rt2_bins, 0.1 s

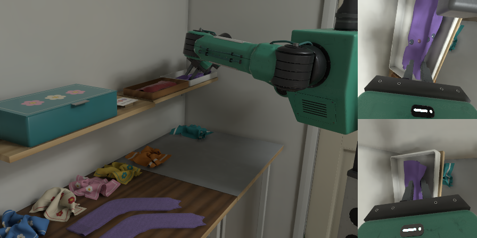R 872 -184 348, 61 -3 -79, -72 -43 -54, 20. L 820 -39 349, 58 8 -81, -74 -36 -57, 20. Base. Camera -526 1200 689, 72 -63 -30, -65 -76 3

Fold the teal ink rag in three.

0 126 128 131 128 128 128 208 125 128 132 128 128 128 208 128 128 128
